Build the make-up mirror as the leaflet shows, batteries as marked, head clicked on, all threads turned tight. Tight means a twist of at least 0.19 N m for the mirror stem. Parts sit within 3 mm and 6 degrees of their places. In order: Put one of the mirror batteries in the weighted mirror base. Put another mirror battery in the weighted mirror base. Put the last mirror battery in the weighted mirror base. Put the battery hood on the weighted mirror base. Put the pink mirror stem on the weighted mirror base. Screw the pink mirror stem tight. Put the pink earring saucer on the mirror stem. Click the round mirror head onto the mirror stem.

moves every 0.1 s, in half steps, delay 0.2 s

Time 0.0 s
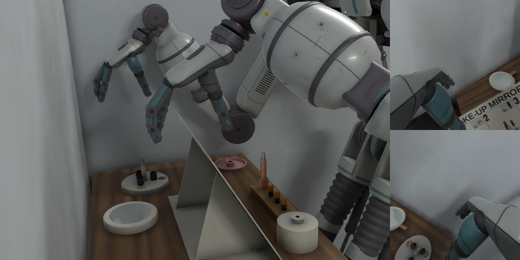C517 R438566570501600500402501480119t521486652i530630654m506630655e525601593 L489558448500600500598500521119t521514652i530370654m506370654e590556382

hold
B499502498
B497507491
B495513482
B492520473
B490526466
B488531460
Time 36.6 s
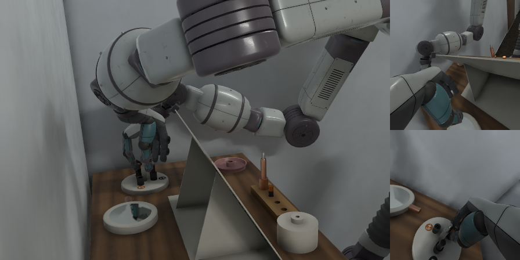C517 R446622563497599490401496490000t521549652i535571656m508563653e578606589 L461596506500600500469500405044t521474653i534410654m509410655e504508391

Rt501503499i499496499
R500502500500502500500t500501500i500500501
Rt500499500i500501500
R500500500500502498500m500501500
Rt500499500i500501499m500502500
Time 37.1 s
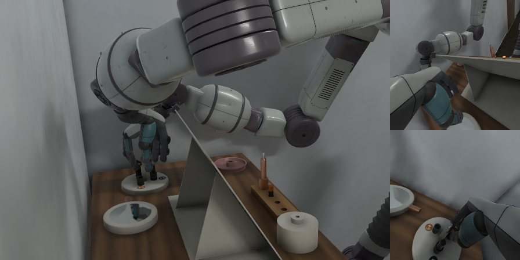C517 R446622563496599490401496491000t521548653i535572657m508563653e579606589 L461596506500600501469500405044t521474653i534410654m509410655e504508391

R500500500t500498500m500503500
Rt500495500i499504499m500508501
Rt500491500i499507498m500515501
Rt500491500i499508498m501519501
Ri498505499m501517502
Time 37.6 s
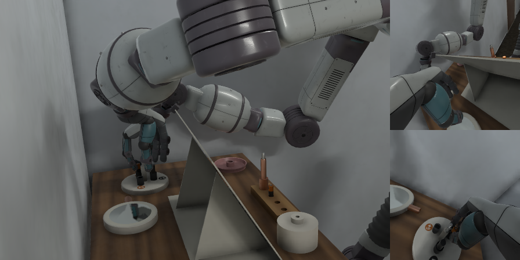C517 R446622563497599490400496492008t521544653i535577655m508568653e578606588 L461596506500600501469500405044t521474653i534410654m509410655e504508391

R500498500500500502500i499501500m501504501
Ri500498501m500497501
Rt500499501m500495500
Ri500498500m500497500
hold
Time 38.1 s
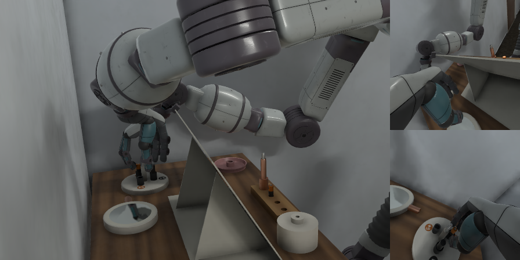C517 R446622563496599490400496492025t521537653i534581655m509582655e579606588 L461596506500600501469500405044t521474653i534410654m509410655e504508391

hold
R500476502500498500500
R501446504
R501410508505508507500
R504388510510520515500
R507374507516534524500
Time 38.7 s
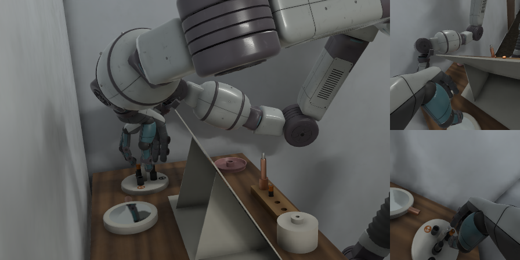C517 R446616564496599490401495491024t521536654i534580654m509580654e577605590 L461596506500600501469500405044t521474653i534410654m509410655e504508390

R509374503521544531500e492496499
R515386494524550537500e495500495
R521396491524552539500e494502485
R535412480524552539500e498510464
R548418472524552539500e501514445
